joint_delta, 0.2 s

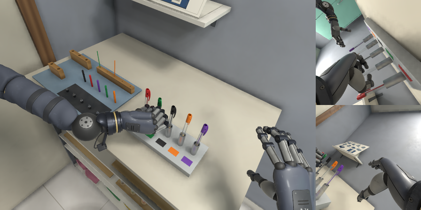R joints 11 61 -39 94 26 38 30, 541 -254 181, 67 61 -43, 32 28 90, 96, tips 15 -12 123, 21 106 124, 4 106 125, -13 107 122, -28 104 102. L joints 40 35 -87 102 -58 -41 22, 553 29 108, 99 7 -10, -7 100 0, 8, tips 17 -30 107, 18 -64 108, 6 -43 74, -10 -40 66, -21 -39 60. Torso joints 816. Base. Camera 214 -182 553, 58 38 -72, 61 -79 8

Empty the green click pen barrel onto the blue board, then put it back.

Rt500500500i500500500m500500500r500500500l500500500 L500500500500500500500494t500495500i500505500m500500500l499500499 B500500500
